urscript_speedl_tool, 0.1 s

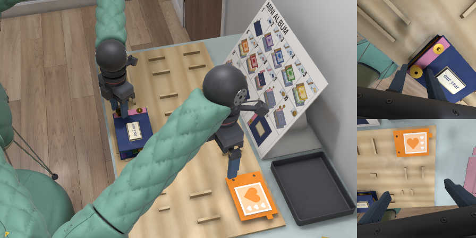R 78 826 676, 0 100 0, 39 0 -92, 110. L -198 994 991, -1 100 0, 69 0 -72, 37. Camera 1065, -1 72 69, 100 2 0

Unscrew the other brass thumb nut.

speedl(in_tool([0.000, 0.000, 0.000, 0.00, 0.00, 0.00]), a=5) # right
rq_move(0) # right
speedl(in_tool([0.001, -0.001, 0.000, -0.06, -0.08, 2.14]), a=5) # left
rq_move(170) # left
